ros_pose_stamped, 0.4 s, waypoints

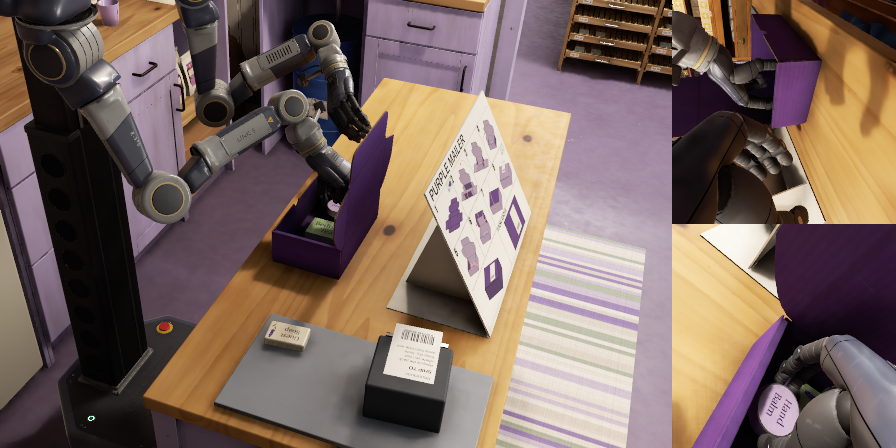R 498 48 942, 0 0 -100, 100 -2 0, 45, tips 15 16 124, 24 75 125, 6 75 125, -10 42 56, -22 42 51. L 472 258 1007, 74 -1 -67, 2 100 0, 40, tips 15 -19 124, 21 -75 126, 4 -74 125, -13 -74 122, -28 -77 109. Base. Camera 897 -1153 1810, -26 77 -59, 94 35 4
right_pose: {position: {x: 0.4981, y: 0.0485, z: 0.9420}, orientation: {x: 0.714, y: 0.701, z: -0.002, w: 0.001}}
right_gripper: {position: 0.0447}
right_thumb: {thumb_x: 0.0150, thumb_y: 0.0156, thumb_z: 0.1243}
right_index: {index_x: 0.0239, index_y: 0.0754, index_z: 0.1252}
right_middle: {middle_x: 0.0065, middle_y: 0.0750, middle_z: 0.1250}
right_ring: {ring_x: -0.0101, ring_y: 0.0420, ring_z: 0.0563}
right_little: {little_x: -0.0220, little_y: 0.0421, little_z: 0.0510}
left_pose: {position: {x: 0.4718, y: 0.2582, z: 1.0073}, orientation: {x: 0.009, y: 0.913, z: -0.004, w: 0.407}}
left_gripper: {position: 0.0404}
left_thumb: {thumb_x: 0.0146, thumb_y: -0.0190, thumb_z: 0.1239}
left_index: {index_x: 0.0207, index_y: -0.0746, index_z: 0.1258}
left_middle: {middle_x: 0.0039, middle_y: -0.0742, middle_z: 0.1255}
left_ring: {ring_x: -0.0125, ring_y: -0.0743, ring_z: 0.1219}
left_little: {little_x: -0.0275, little_y: -0.0769, little_z: 0.1093}
base: {forward: 0.0000, left: 0.0000, turn_left: 0.000}

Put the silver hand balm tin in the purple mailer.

right_pose: {position: {x: 0.4980, y: 0.0484, z: 0.9201}, orientation: {x: 0.714, y: 0.700, z: 0.000, w: 0.001}}
right_gripper: {position: 0.0298}
right_thumb: {thumb_x: 0.0169, thumb_y: 0.0380, thumb_z: 0.1202}
right_index: {index_x: 0.0226, index_y: 0.0634, index_z: 0.1231}
right_middle: {middle_x: 0.0055, middle_y: 0.0640, middle_z: 0.1219}
right_ring: {ring_x: -0.0105, ring_y: 0.0415, ring_z: 0.0569}
right_little: {little_x: -0.0216, little_y: 0.0421, little_z: 0.0508}
left_pose: {position: {x: 0.4719, y: 0.2584, z: 1.0073}, orientation: {x: 0.009, y: 0.913, z: -0.004, w: 0.407}}
left_gripper: {position: 0.0398}
left_thumb: {thumb_x: 0.0142, thumb_y: -0.0194, thumb_z: 0.1239}
left_index: {index_x: 0.0207, index_y: -0.0741, index_z: 0.1251}
left_middle: {middle_x: 0.0040, middle_y: -0.0739, middle_z: 0.1248}
base: {forward: -0.0002, left: 0.0000, turn_left: 0.000}
